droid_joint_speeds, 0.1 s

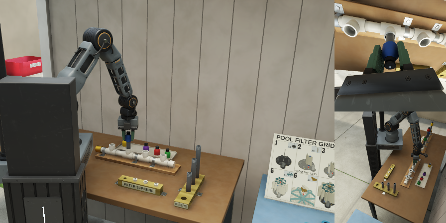R joints 46 32 126 0 22 137, 308 -256 134, 0 0 -100, -6 -100 0, 31. Torso joints 590. Base. Camera -1204 -367 774, 95 -5 -31, -4 -100 3

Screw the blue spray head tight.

[0.00, 0.00, 0.01, 0.02, -0.01, 1.72, 0.56, 0.000, 0.000, 0.000, 0.00]
